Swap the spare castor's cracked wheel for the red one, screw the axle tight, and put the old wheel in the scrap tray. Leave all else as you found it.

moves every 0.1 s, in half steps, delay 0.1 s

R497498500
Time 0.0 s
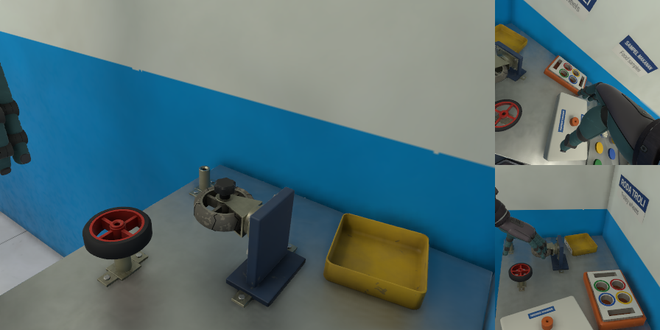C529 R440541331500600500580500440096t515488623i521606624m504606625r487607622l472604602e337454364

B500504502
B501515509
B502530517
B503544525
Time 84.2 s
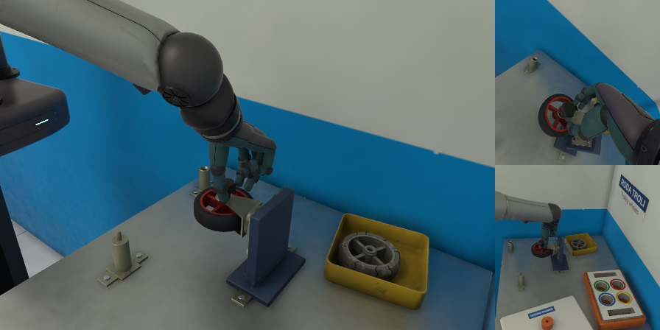C529 R497581377500600499558501581036t515521624i524571625m506572625r490540566l478539560e403492346

R484500508
hold
R496498502t500506500i500495500m500495500
Rt500512500i500489500m500488500
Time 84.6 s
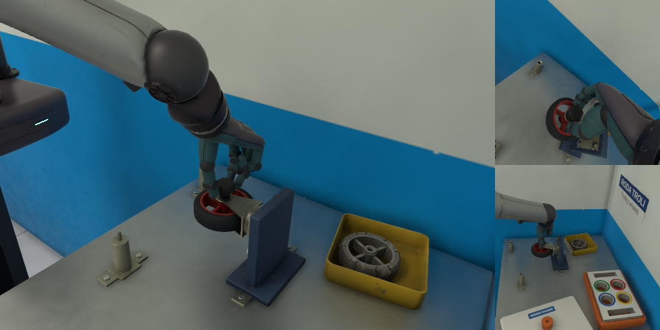C529 R495581378500600499558501581037t515521624i524573625m506573625r490540566l478539560e402491347

Ri500489500
Rt500507498i499499499m500498499
Rt502525491i498493497m500492495r500501498l501501498
Rt505540482i497485494m499484491r500500497
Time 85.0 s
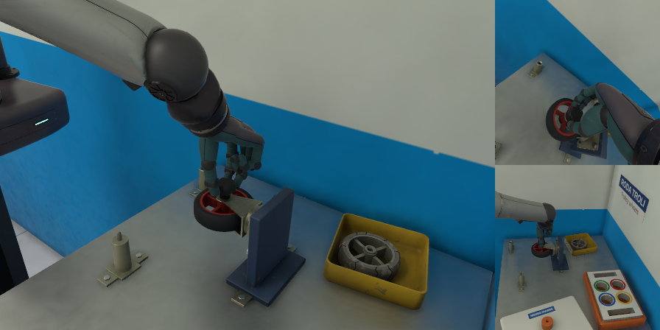C529 R494581378500600499558501581029t515524625i524568625m506568626r490540566l478539560e402491347

Rt505542480i498481493m499481490l501500497
Rt505542480i497478493m499478490r500500497l501500497
Rr500500497
Rr500500497l500500498
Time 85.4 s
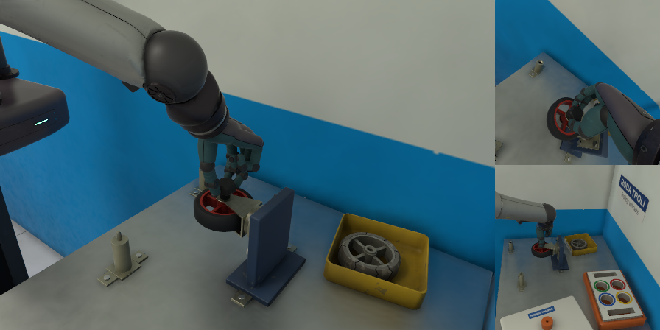C529 R494581378500600499558501581025t515527624i524567625m504568625r490540562l479539556e402491346

Rr500500497l500500498
hold
Rr500501497l500501498
R502498501501506498500
R502496501501528498500
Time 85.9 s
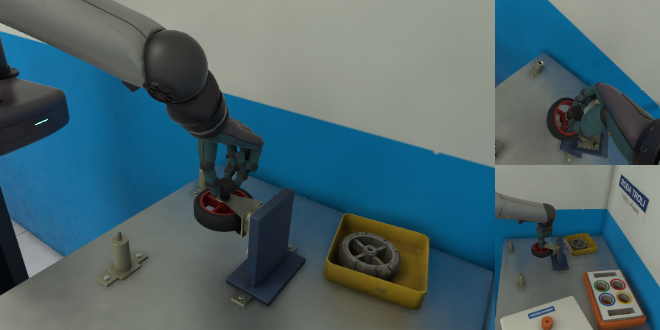C529 R494581378500600500559500581025t515527624i523567625m504567625r490541557l479540553e402491346

R502496501501554498500r499501499l500501498
R502496501498576499500
R500496500498586499500
R501498498498584499500r500501499
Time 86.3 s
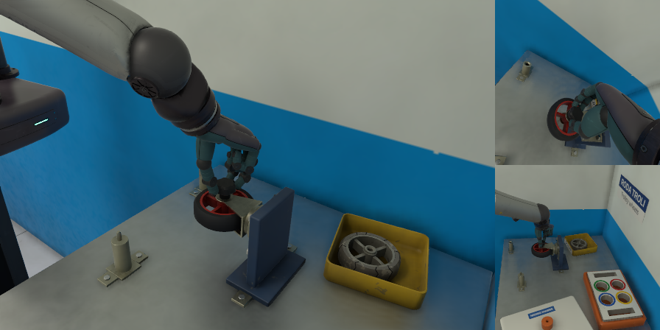C529 R494581379499600500584501554025t512527624i523565625m504568625r490542557l478541551e400482353

R502498497500578497500
R502498494500572497500t510542479i498482493m501478490r500502499l500501500
R502498494500568497500
R501498493498568499500
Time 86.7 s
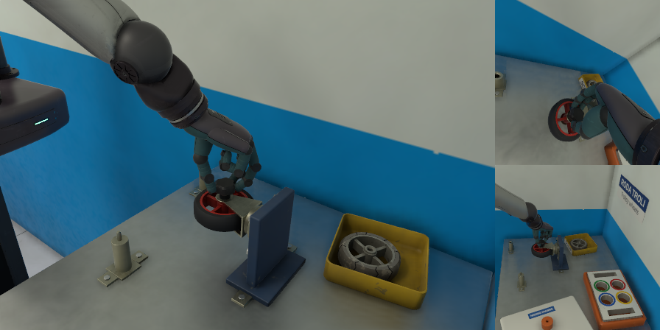C529 R494581379499600500598501519024t508527624i525563624m506569625r490543556l478542551e402472367

R501496493498564499500t514542479
R501496493498550499500
R500494490t518542479i496485494m499475489
hold
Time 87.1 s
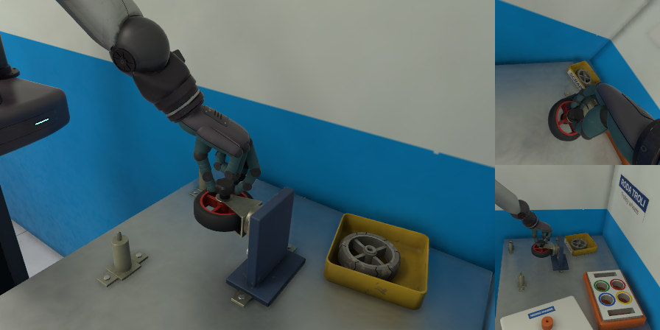C529 R494582379499600500600501496023t506528623i526563624m508569625r490543556l478542551e406466382

Rt520542479i495484493
hold
hold
R498496496498516499500t520542479i495482493
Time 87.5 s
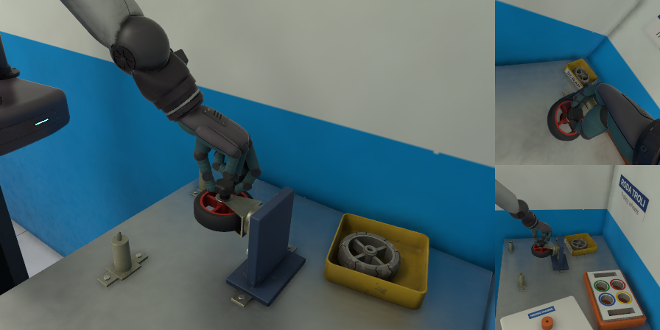C529 R494581379499600500600501495024t507528623i526564624m509569625r490543556l478542551e407465384

R498496496498530499500t521542478
R498496496498542499500
R498496496500544497500t522543478i495481493
R498498499500500500500m495474488
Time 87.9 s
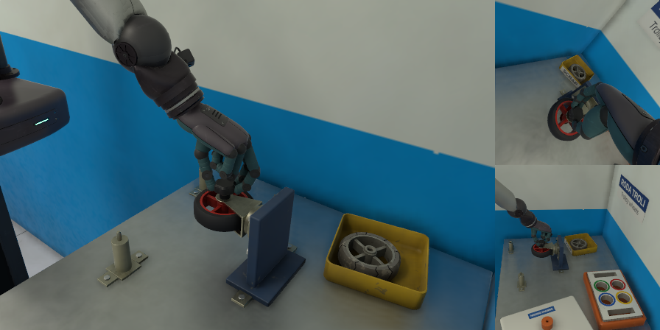C529 R495582379500600500597500477024t506528623i525564624m510570625r490543556l478542551e410464395

hold
hold
Rt493523487i498485494m502477490
R484498495t490508497
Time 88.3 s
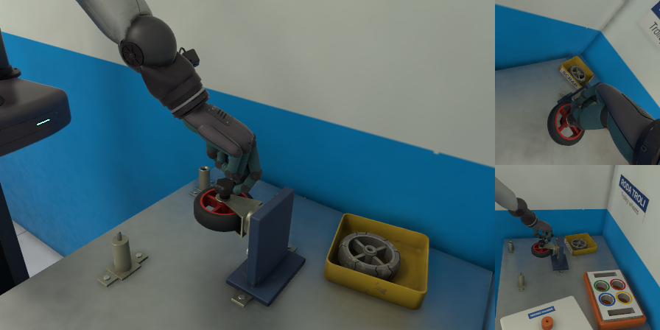C529 R496581380500600500599500485000t530560611i521558623m502562623r490544556l478542551e409464391

Rt490506498i499485494m503482492
R484498495t493504499i500485495m503482492
R484494495t490491505i500495499m503490496r500499502l500499501
R484490495t490469510i501510502m502505499r500499504l501498505
